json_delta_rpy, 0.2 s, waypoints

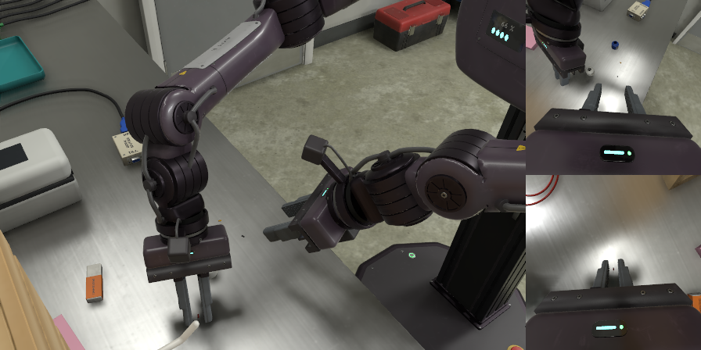R 673 -34 15, 16 41 -90, 93 -36 0, 16. L 520 -47 103, 31 -64 -70, -90 -43 0, 42. Camera 797 323 653, -39 -59 -70, -83 55 0

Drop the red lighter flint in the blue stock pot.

{"right": {"position": {"x": -0.5, "y": -0.2, "z": -3.9}, "rotation": {"roll": -0.6, "pitch": 0.1, "yaw": -0.2}, "grip": 0.00}, "left": {"position": {"x": 0.6, "y": 0.2, "z": -0.3}, "rotation": {"roll": 0.2, "pitch": 0.5, "yaw": 0.2}}}
